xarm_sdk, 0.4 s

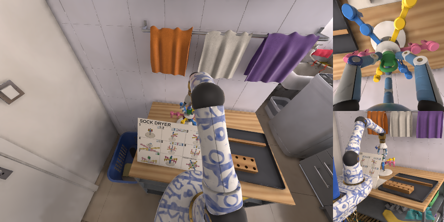R 596 103 175, -3 0 -100, 62 78 -2, 32, tips 0 -24 146, 22 13 146, -19 11 145. Base. Camera 18 164 798, 66 11 -74, 17 -99 0
arm.set_servo_cartesian([595.9, 102.9, 175.4, -179.0, -1.2, 141.4])
arm.set_gripper_position(191)
arm.move_thumb(0.0, -24.1, 145.8)
arm.move_index(21.8, 13.2, 145.8)
arm.move_middle(-19.2, 11.2, 145.4)
base.move(0.0, 0.0, 0.0)

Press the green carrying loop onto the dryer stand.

arm.set_servo_cartesian([589.2, 99.2, 171.9, -185.1, 4.3, 141.2])
arm.set_gripper_position(104)
arm.move_thumb(0.0, -4.5, 136.7)
arm.move_index(-2.8, -1.5, 131.5)
arm.move_middle(4.8, -2.7, 131.5)
